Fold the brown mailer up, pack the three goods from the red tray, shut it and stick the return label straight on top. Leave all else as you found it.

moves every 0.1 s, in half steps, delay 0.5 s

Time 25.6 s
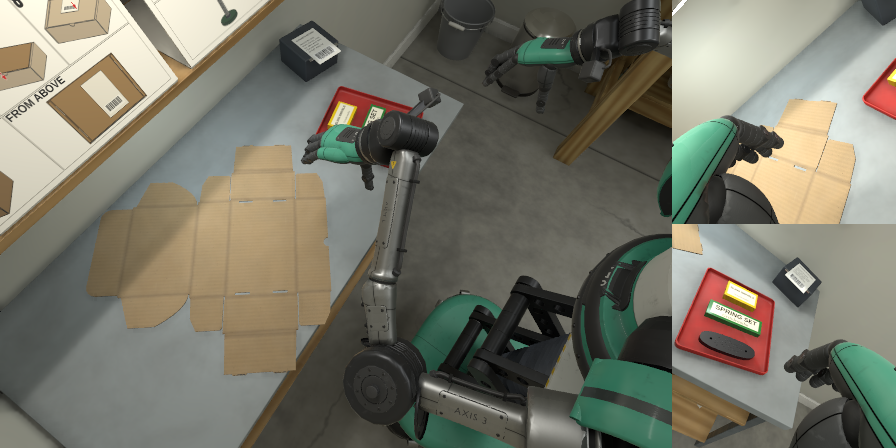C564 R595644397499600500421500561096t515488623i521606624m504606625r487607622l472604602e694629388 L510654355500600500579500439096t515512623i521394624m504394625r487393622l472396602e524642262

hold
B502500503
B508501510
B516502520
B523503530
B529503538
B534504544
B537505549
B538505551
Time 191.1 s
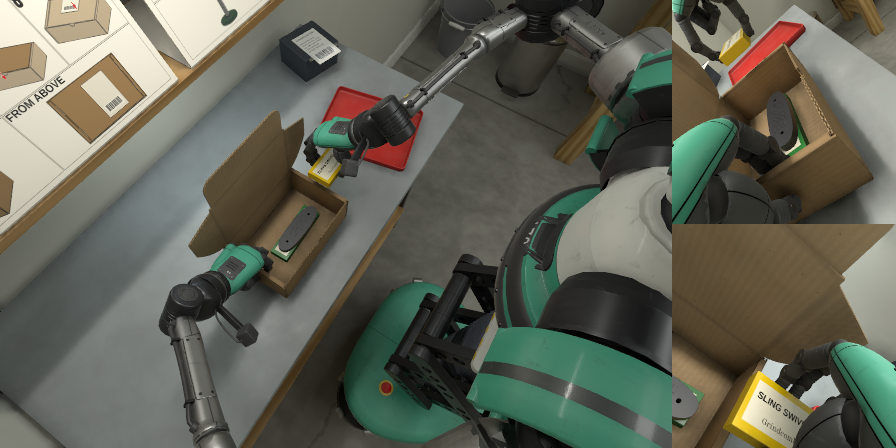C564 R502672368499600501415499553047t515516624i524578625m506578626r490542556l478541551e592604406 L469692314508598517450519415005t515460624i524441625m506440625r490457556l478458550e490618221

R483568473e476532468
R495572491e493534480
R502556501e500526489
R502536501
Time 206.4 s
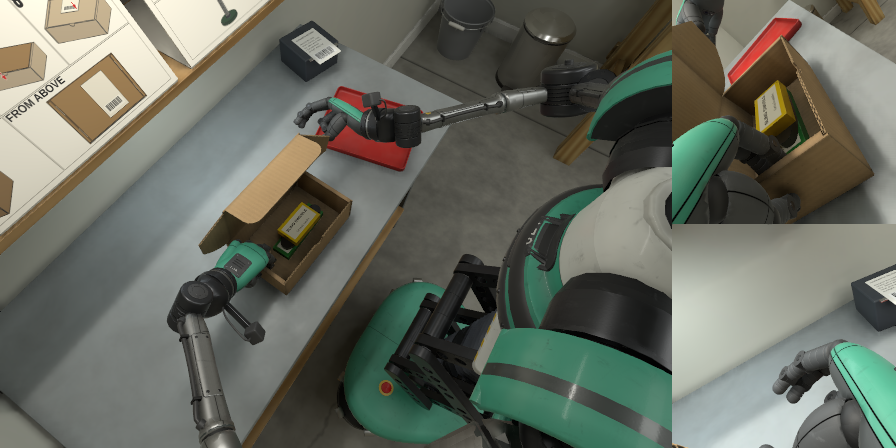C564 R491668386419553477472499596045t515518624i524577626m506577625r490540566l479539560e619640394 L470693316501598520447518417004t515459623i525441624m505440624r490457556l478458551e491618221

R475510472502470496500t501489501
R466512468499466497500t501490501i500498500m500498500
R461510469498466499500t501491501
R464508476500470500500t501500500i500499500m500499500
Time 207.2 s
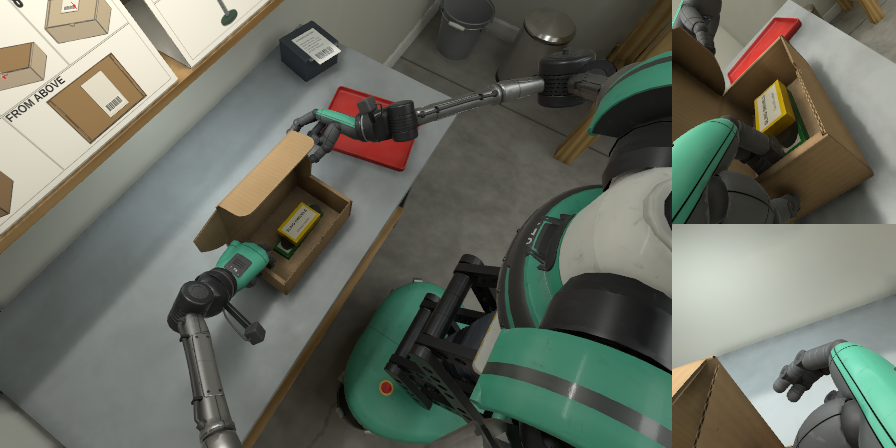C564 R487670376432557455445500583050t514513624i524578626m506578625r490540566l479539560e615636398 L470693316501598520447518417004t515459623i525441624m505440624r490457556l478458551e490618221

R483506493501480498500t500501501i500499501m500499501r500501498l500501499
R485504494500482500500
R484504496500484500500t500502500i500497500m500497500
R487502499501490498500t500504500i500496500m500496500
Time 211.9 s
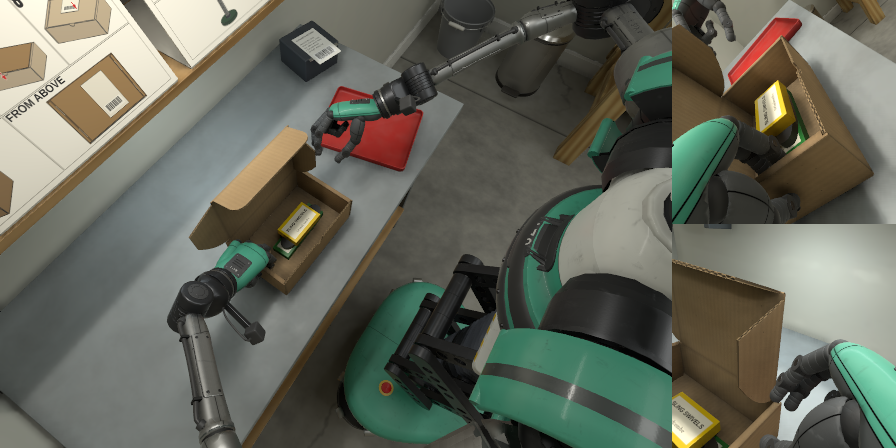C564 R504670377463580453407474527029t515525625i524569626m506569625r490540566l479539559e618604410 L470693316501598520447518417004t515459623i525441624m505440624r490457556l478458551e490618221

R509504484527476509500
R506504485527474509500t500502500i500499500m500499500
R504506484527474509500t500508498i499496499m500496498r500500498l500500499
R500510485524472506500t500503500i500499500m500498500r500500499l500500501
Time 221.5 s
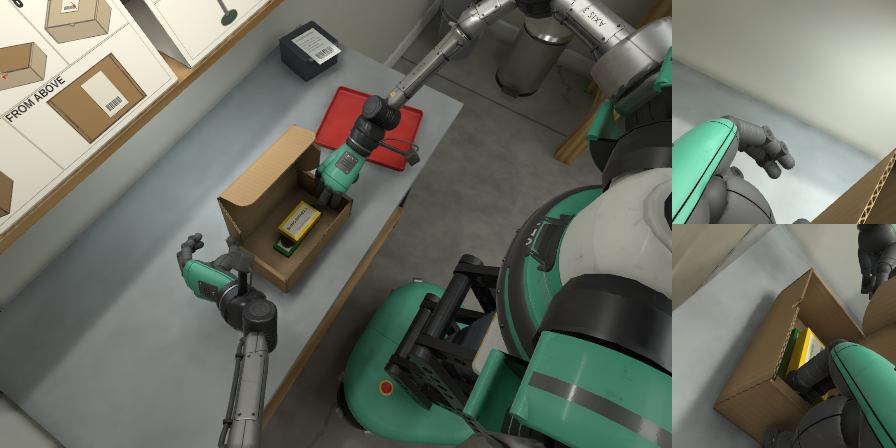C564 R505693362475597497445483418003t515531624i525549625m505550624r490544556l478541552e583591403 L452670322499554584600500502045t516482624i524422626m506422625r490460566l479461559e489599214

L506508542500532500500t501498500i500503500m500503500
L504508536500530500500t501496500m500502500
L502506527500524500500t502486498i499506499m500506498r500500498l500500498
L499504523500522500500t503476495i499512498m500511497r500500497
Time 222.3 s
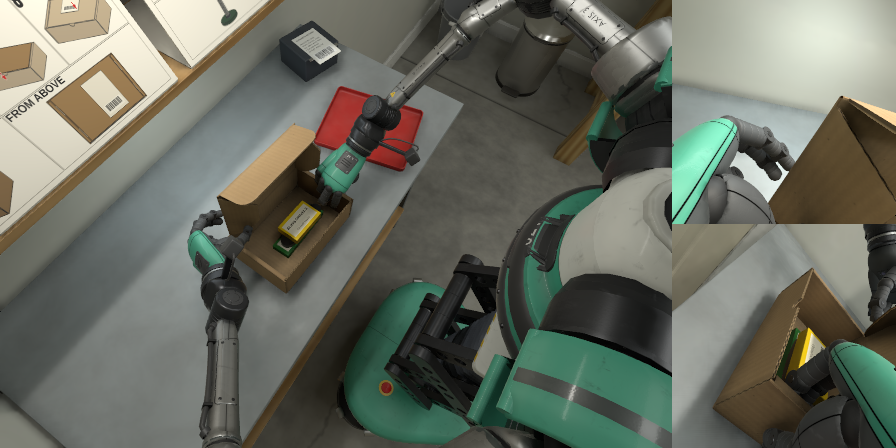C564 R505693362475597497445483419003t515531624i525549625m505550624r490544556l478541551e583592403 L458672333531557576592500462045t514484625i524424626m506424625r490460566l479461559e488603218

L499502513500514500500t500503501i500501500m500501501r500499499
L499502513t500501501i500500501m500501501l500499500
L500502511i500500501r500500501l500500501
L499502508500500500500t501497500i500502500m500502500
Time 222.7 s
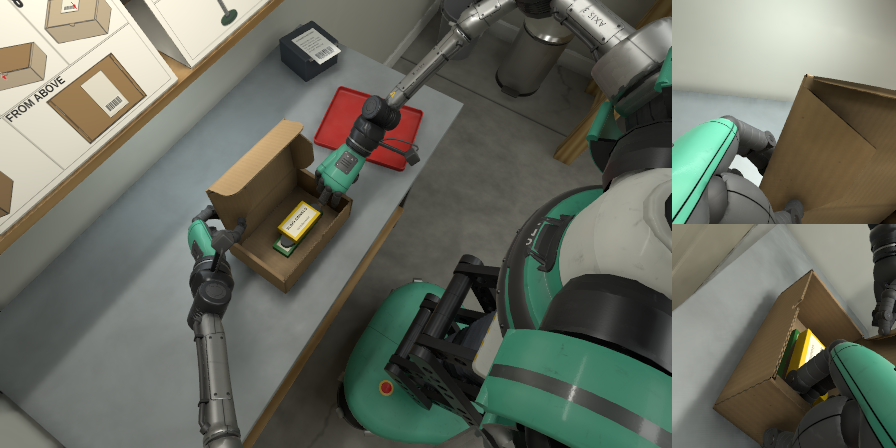C564 R505693362475597497445483418003t515531624i525549625m505550624r490544556l478541552e583591403 L459673336543557570585500448017t516466622i523434624m506434623r490460562l479461556e490613219

L500502506t501495499i500503499m500503499
L500502506t501493499i500504499m500504499
Lt501493498r499499499
Lt501493498i500503499m500503499l501500499
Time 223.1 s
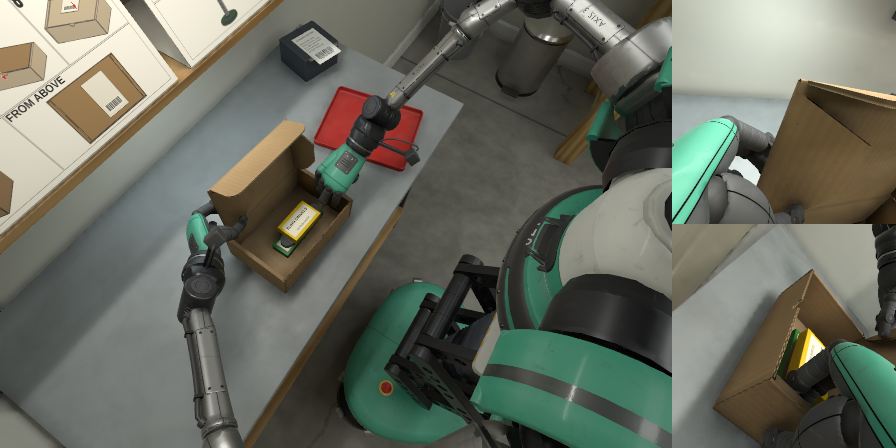C564 R505693362475597497445483418003t515531624i525549625m505550624r490544556l478541551e583591403 L459673338548557566581500441019t515469623i523436625m506435624r490459561l478460555e490618221

Lt501492498i500504499m500503499
Lm500503499r500500499
Lt501492498i499504499m500503499r500499497l500499498
Lt501492498i499505500m500503500
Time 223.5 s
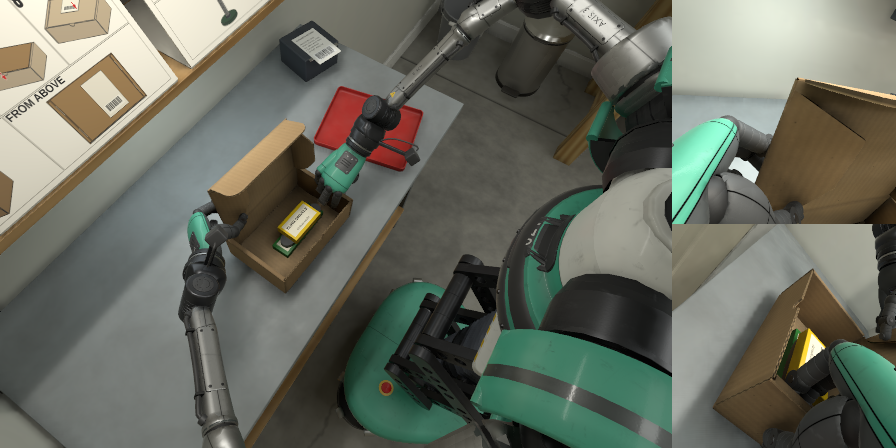C564 R505693362475597497445483419003t515531624i525549625m505550624r490544556l478541551e583591403 L459673339548557566581500441012t515466623i523439624m506439624r490459561l478460555e490618222

Lt501490497i499506499m500504499r500499497l500499498
Lt501492498i500504499m500503499
L497502503t500497499i500501499m500500499r500500501l500500501
L495502502t500501500i500499500m500499500
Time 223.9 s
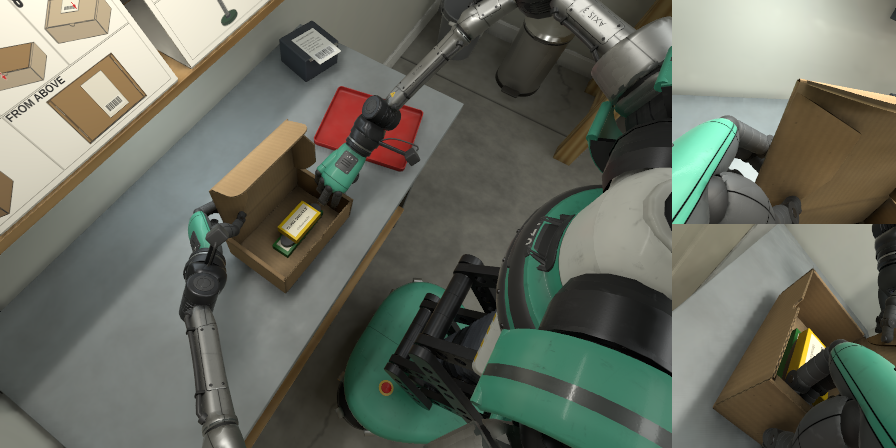C564 R505693362475597497445483419003t515531624i525549625m505550624r490544556l478541551e583592403 L459673339548557566581500441005t515462622i523441624m506442623r490459560l479460555e490618222

L496502500i500498500m500498500
L498502495t500501500i500497500m500497500
L498502490t500501499i500497500m500497500
L495500485t500506500i500494500m500493501r500501501l500501501
L489498480t501514500i500487500m500488501r500500502l501502503
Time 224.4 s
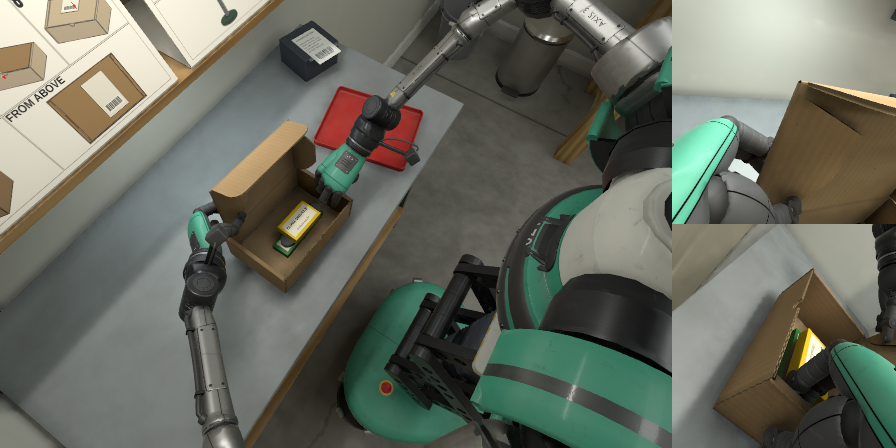C564 R505693362475597497445483419003t515531624i525549625m505550624r490544556l478541551e583592403 L459673339548557566581500441005t515462623i523442624m506443623r490458557l478459552e490618222

R504522502 L483496478t501515501i500485501m500489502r500500502l501501503
R501512503 L476494479t501513500i500492501r500500502l501501504
R498502504t503528490i495489495m500490495 L475494481t501509501i500499501m500497501r500500502
R497502503t501510497i498496498m500496498r499500500 L485496489t501505500r500500502l500500502
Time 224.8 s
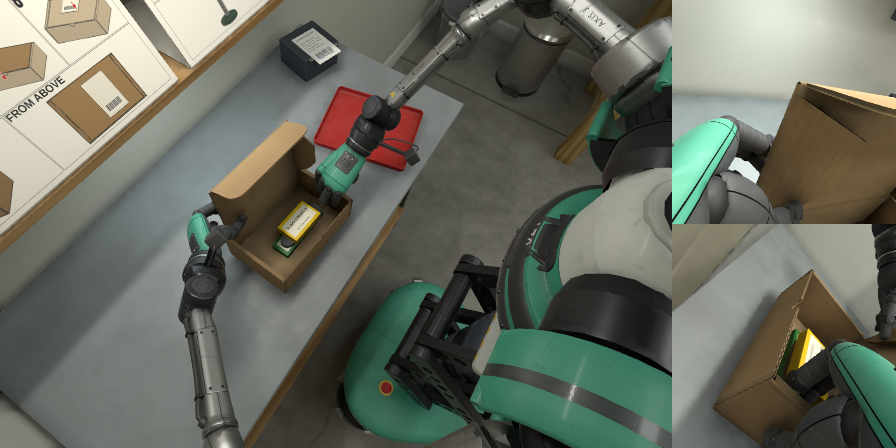C564 R505693362475597497445483418003t515531624i525549625m505550624r490544556l478541552e583591403 L459673338548557566581500441012t514466623i523439624m506440623r490458559l478459554e490618221

R498502504t500499500i501500500m501500500r500501500 Lt501501500m500499500r500500502l500500501
Rt501498500i502500500m502501500 L500500500t500496500r500500502l500500501
Rt500498500i501501500m500501499 Lt500494501
Rt500498500i500502499m500502499 Lt500494501r500501501
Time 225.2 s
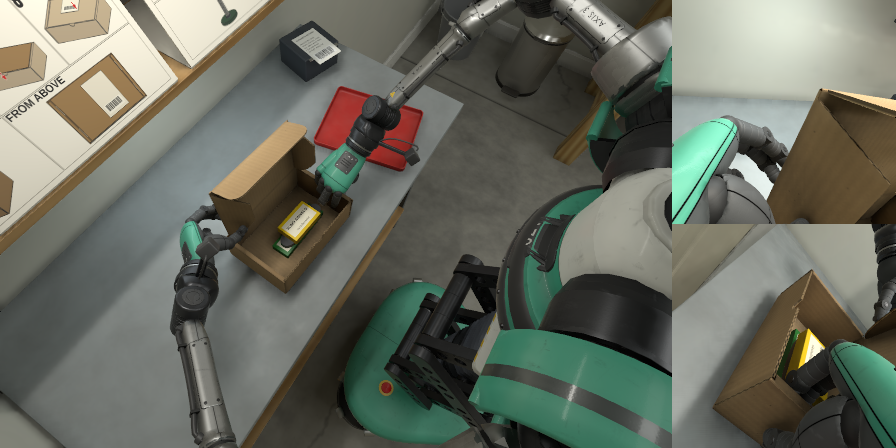C564 R505693362475597497445483418003t515532624i525550625m505550624r490544556l478541552e583591403 L456672333548557566581500441042t515483624i523424625m507427625r490458561l479460557e491617218

Rt500496500i501508500m500507500r500499501l500499501 Lt500495500r500501501
Rt500493500i500516500m501514501r500496504l500499504 Lt500496500
Rt500496500i500513500m502512501r500495507l500499503 Lt500496500r500501501
Rt501500500i498507500r500498508l501499506
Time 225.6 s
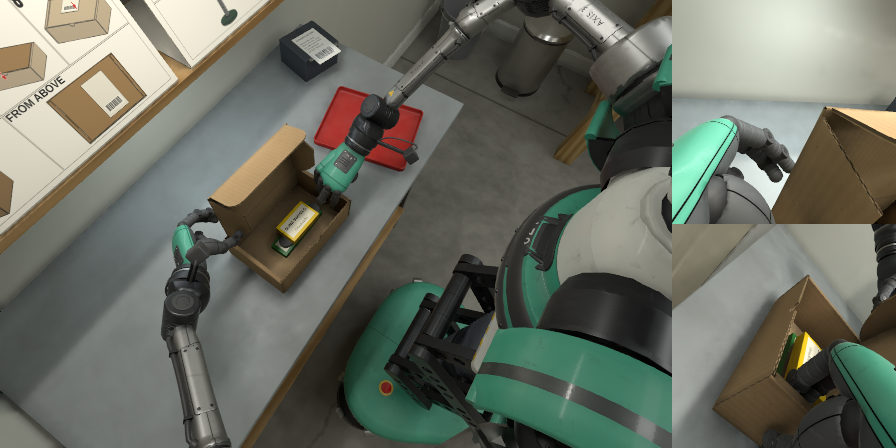C564 R505693362476597496445483419007t515529624i525552626m504552625r490545556l478541551e583591403 L454672331548557566581500441046t515486624i523426626m507426625r490458564l479461559e492617217

Rt500503500m501503500r500499507
Rr500499507 Lt500499499
R500502500t500499500i499503500m500503500r500500508l501500502 L494500498
R501480498t500497500i500504500m501504500r500500509 L482498475t501500499
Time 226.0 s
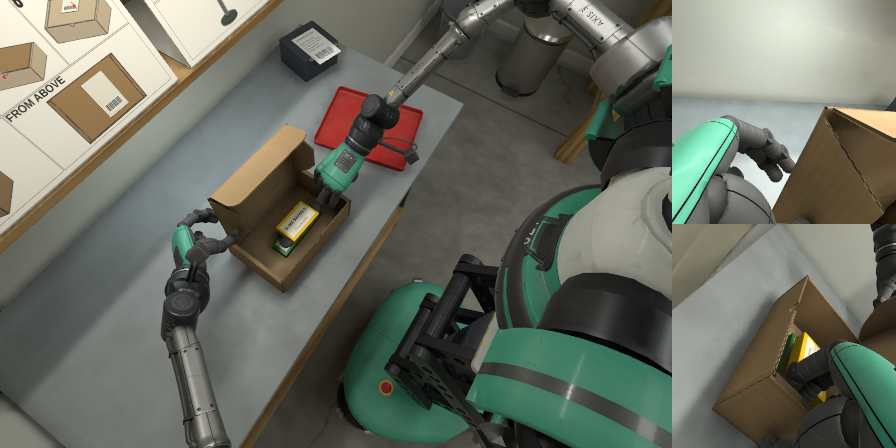C564 R505693362475597496444483419020t515525624i526560625m504559625r490543557l478540553e583591403 L454672331548557566581500441041t515481625i523426626m507426625r490459565l479461559e492617217

R503456497t500504500i500497500m501498500r500501505 L474498448497500503500
R512434496499502497500t500506499i500497500m500498500r500501499 L494496430487500510500t500501500
R523430497498506499500t501516496i499492498m499493498r500501496l500500498 L525494430475502518500t500502501
R529448499494514500500t500502500i500498500m500497500l499500500 L550494438469500522500
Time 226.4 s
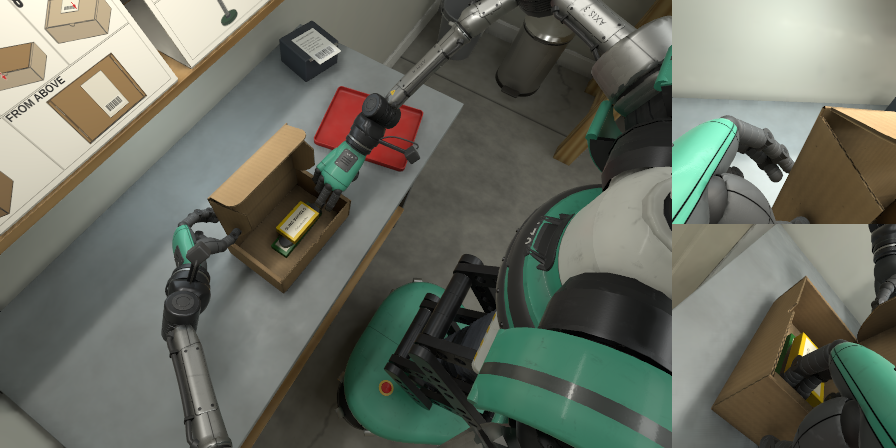C564 R505692362475597496444482419027t515525624i524567625m506567625r490539562l478539558e583591403 L454671331548557566581500441039t515479625i523426626m507426625r490460566l479461559e492617217

R529472503488524497500t501506498i500496499m500497499r500500497l500500499 L561492452469500522500t500499500i501502500m500502500
R527486507486528496500t500494502i500501501m500501501r500500499l500500501 L559484473473500519500t500495499i500503499m500503499e513444469
R527490507486526496500t500503500i500498500m500498500l501500500 L551476493473500517500t500498500i500501500m500501500
R528494505488526497500t501512496i499494498m500494498r500500497l501501498 L547466511473502517500
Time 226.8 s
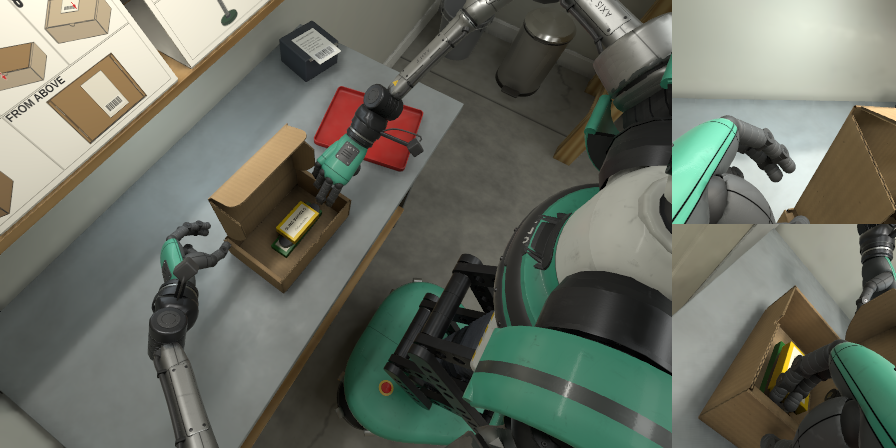C564 R506684362476597496444482419025t515528624i524567625m507567625r490540569l479539560e585584403 L451671322547562564581500441039t515479624i523426626m507426625r490460566l479461559e494615212

R531496504488528497500t500498501i500501501m500501501r500500501l500500501 L550456525472500521500
R532500500488530497500t500495502i500503501m500502501r500500501l500500501 L551446534471500523500
R534504497487530499500t500498501i500501500m500500501r500500501l500500501 L551442539469500522500
R531512487490526504500t499498501i500499500m500498500r500500501 L549446538470500520500
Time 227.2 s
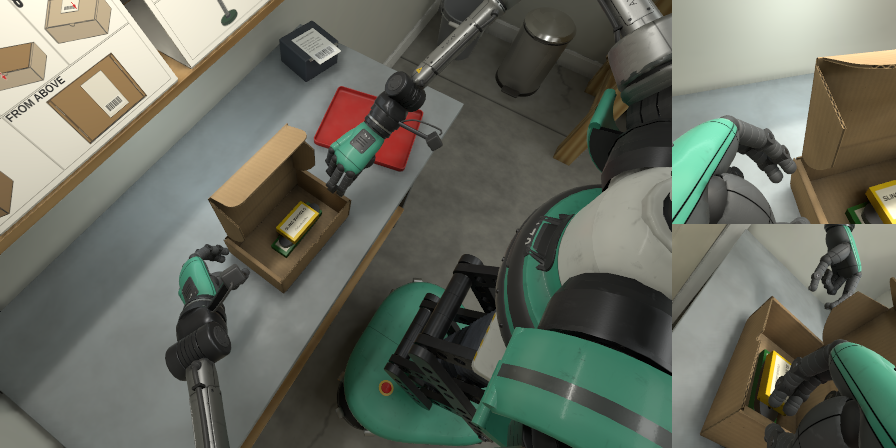C564 R512677362476597493432478430014t516534623i523563625m506564624r490540565l478539559e596580407 L462670311536580549581500441037t515479624i524428625m507428625r490460566l479461559e497601201

R529518482492524510500t500504499i500497500r500500499 L544450534473500519500e465476559
R529522482495526511500t501509497i500495499m500496498r500500497l500500498e580592490 L541454532475502518500e466472566
R527524481497526512500t500498500i501500500m500500501r500500501l500500501e565578484 L539456531476502516500e467470573
R524526478496524514500m500501501r500500501e549566481 L534456532476500516500
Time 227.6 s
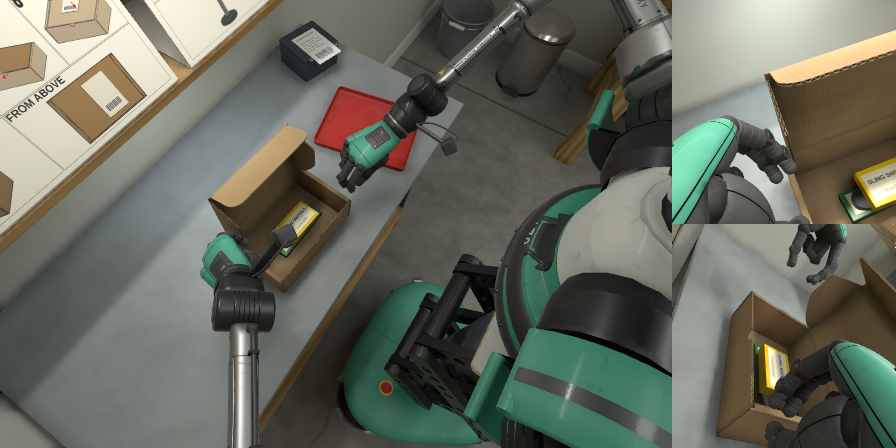C564 R518676362476596489419473448014t516535624i523563625m506563625r490540566l479539559e608585410 L472661315523592532581500441037t515479625i523427626m507427625r490460566l479461559e496598203

R519528471496524514500i500503501e532562481 L519452543479500509500
R511530463495526513500 L497442559484502498500t500499500i500502500m500501500
R494528456496520509500 L474444572485502489500t500497500
R476526449 L460458576485500483500t501488498i500506499m500506499r500500498l500500499
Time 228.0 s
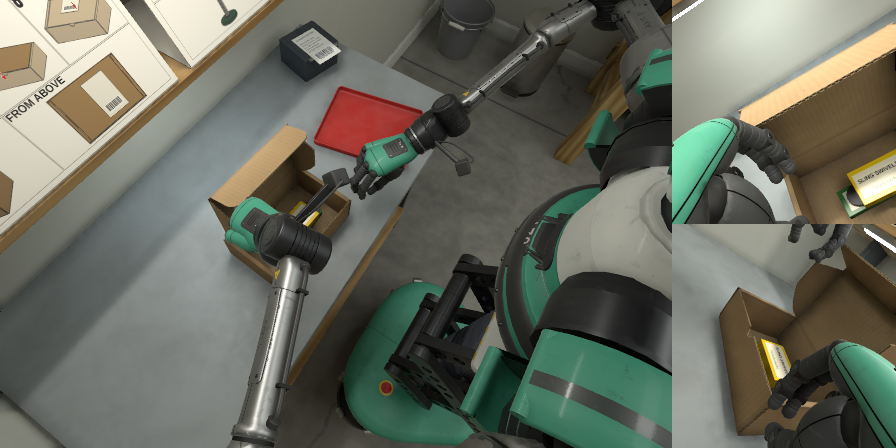C564 R525680359469594488412467466007t516538623i523559625m506560624r490540565l479539559e625602410 L481651321509599513581500441037t515479625i523427626m507427625r490460566l479461559e489593215

R461522447499502502500 L451482575487500479500t500496499i500503499m500502499r500499500l501500500
R455520447 L446506573487500479500t500502500i501500500m500501500r500500501
R452518448 L445522570485500479500i500498501r500500501l500500501
R452518448 L446526568484500480500e516510602
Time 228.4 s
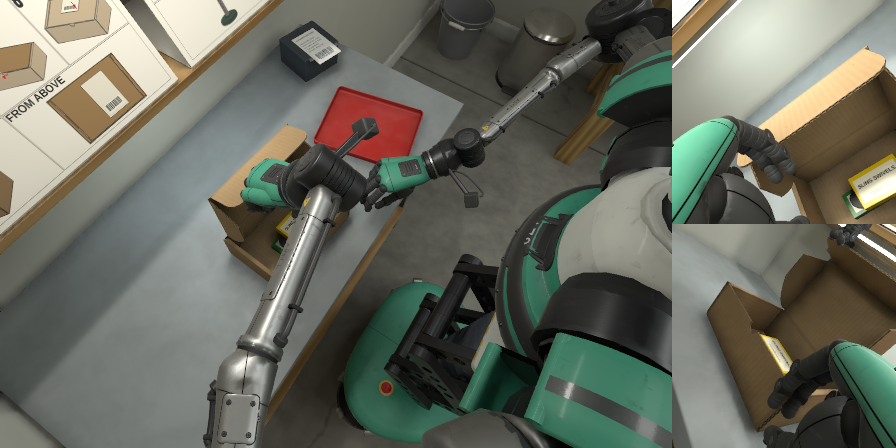C564 R529686353459591493411458483013t515533624i524562625m506561625r490540566l478539560e631615406 L485640330503600499581497441036t515479625i523428626m507428625r490460566l479461559e484587232

R466512462 L462520549490500487500
R485504483 L482510523498500495500
hold
hold
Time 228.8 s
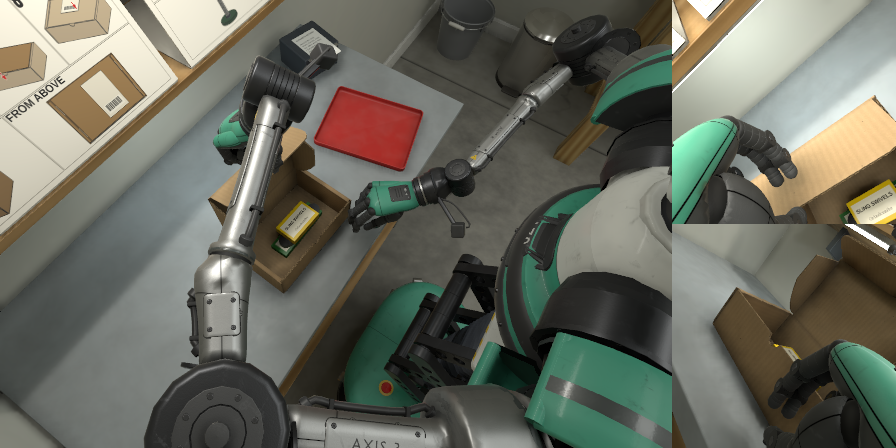C564 R521691343457590493411456487014t515533624i523562625m506561625r490540566l478539560e621626403 L476636346517598487579479442027t515473624i524432625m507431625r490460566l479461559e483585251

R501500498
hold
hold
L501500498
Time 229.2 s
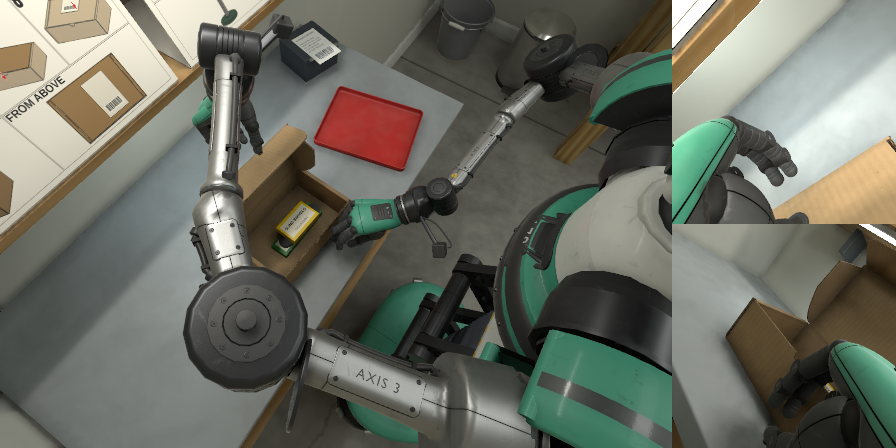C564 R514694335457590493411456487014t515533624i523562625m506561625r490540566l478539560e611633400 L468639356528594479575465444031t515476624i523430626m507430625r490460566l478461560e486587267

hold
hold
hold
R499500502 L500502500498500499500m500499500
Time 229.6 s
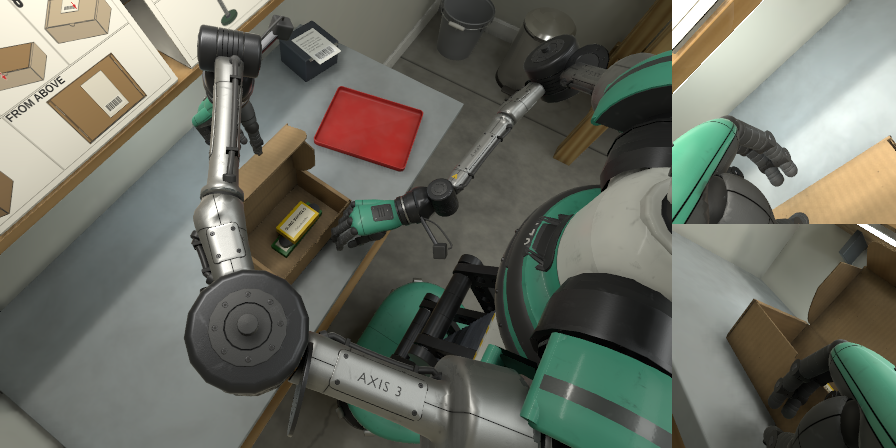C564 R514694335457590493411456487014t515533624i523562625m506561625r490540566l478539560e611633400 L468639356527594480576466444031t515476624i523430626m507431625r490460566l478461560e486587266

R492500503 L498522499489500489500t500502500i500498499m500497500
R486500503 L497540497485500479500t500501500i500499499m500499500
R486500503 L500540496488500482500i500499500
R491498505 L505528493t500501500m499500500
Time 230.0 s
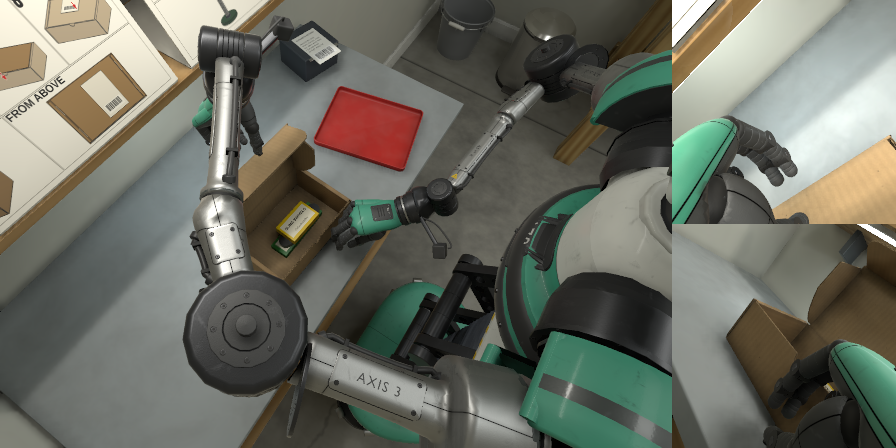C564 R514694335457590493411456487014t515533624i523562625m506561625r490540566l478539560e611633400 L468639355527594480576466444031t515476624i523430626m507431625r490460566l478461560e486587266

R497498503 L513518490504500506500m500499500
L516514487511500515500
L519510486514500519500t500499500
L520508482512500518500t500498500
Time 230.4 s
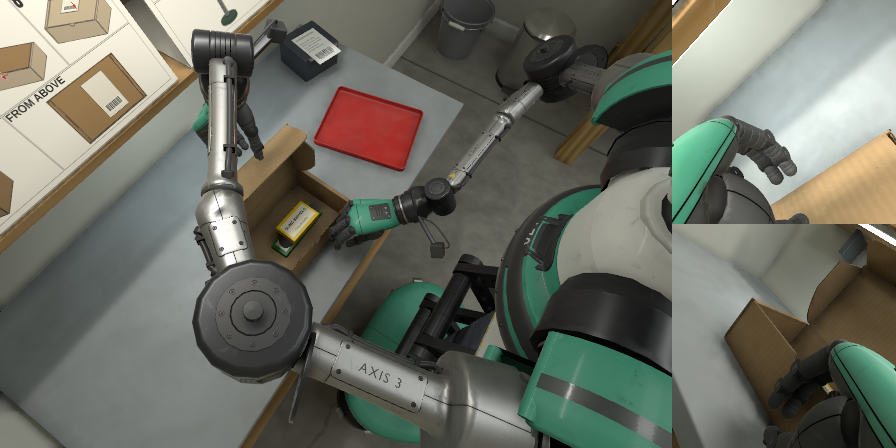C564 R513694335457590493411456487014t515533624i523562625m506561625r490540566l478539560e610633400 L468644355534590475573457446034t515477624i523429625m507429625r490460566l478461560e487589270

L522508483512500518500e491492455
L523510481514500519500i500499500e492490456
L529514477515500521500
L536520472518500525500
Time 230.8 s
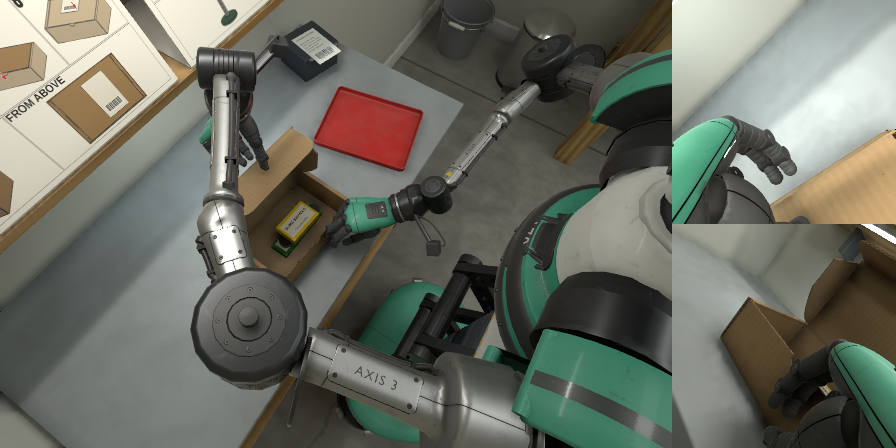C564 R511694336457590493411456487014t515533624i523562625m506561625r490540566l478539560e610633400 L470648353533591476574459446036t515479624i523429626m506428625r490460566l478461560e486591266

L536526470520500526500
L536528472519500527500
L535532473519500527500t499501501
L532534476521500528500
